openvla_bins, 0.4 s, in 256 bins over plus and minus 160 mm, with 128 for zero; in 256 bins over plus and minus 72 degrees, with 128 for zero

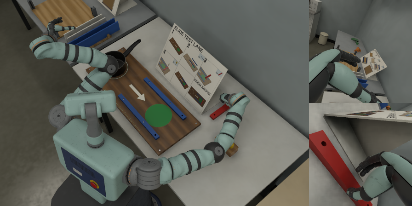R 385 5 1655, 31 38 87, -59 -64 49, 36, tips 13 16 104, 20 65 105, 6 65 105. L -381 -344 1357, 70 -41 59, 71 50 -50, 81, tips 13 10 103, 18 -89 104, 3 -89 105. Base. Camera 2259, -8 -55 -83

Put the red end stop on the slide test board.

129 135 139 128 128 128 97 128 129 128 128 126 128 128 126 128 128 128 128 128 128 128 255 128 128 128 128 128 128 128 128 128 128 128 128
